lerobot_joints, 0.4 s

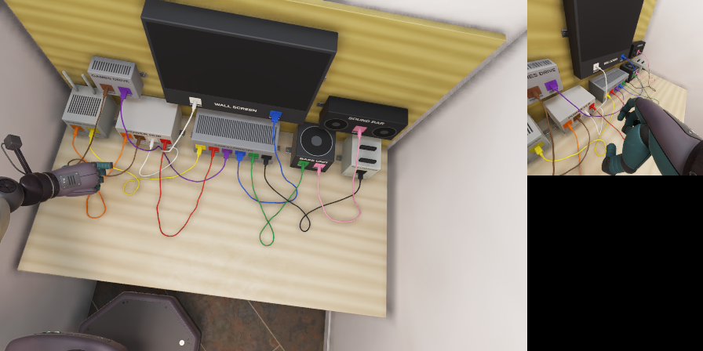R joints -44 15 -30 104 -42 46 121, 566 47 272, 40 13 -91, 33 -95 0, 28, tips 16 17 107, 16 77 107, 6 43 74, -10 40 66, -22 39 59. Torso joints 616. Base. Camera 306 -335 1158, 33 -7 -94, 11 -99 11
{"j1.pos": -43.7, "j2.pos": 14.7, "j3.pos": -29.8, "j4.pos": 103.9, "j5.pos": -42.1, "j6.pos": 45.9, "j7.pos": 121.1, "grip.pos": 29, "thumb_x.pos": 16.5, "thumb_y.pos": 16.9, "thumb_z.pos": 106.6, "index_x.pos": 16.3, "index_y.pos": 76.6, "index_z.pos": 107.5, "middle_x.pos": 6.4, "middle_y.pos": 43.3, "middle_z.pos": 74.5, "ring_x.pos": -10.3, "ring_y.pos": 40.4, "ring_z.pos": 65.6, "little_x.pos": -21.8, "little_y.pos": 39.2, "little_z.pos": 59.4, "t1.pos": 615.6, "forward.pos": 0.0, "left.pos": 0.0, "turn_left.pos": 0.0}

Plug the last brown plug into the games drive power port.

{"done": true}
